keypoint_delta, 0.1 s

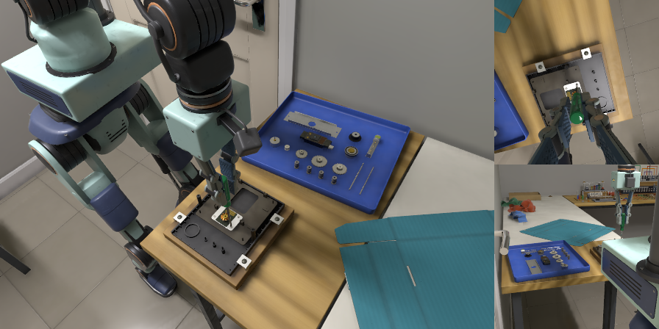R -64 424 319, 0 100 0, -61 0 -79, 16. Base. Camera 585, -5 75 65, 100 6 0

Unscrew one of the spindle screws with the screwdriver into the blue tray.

R500502500481500491520500509 B500500500
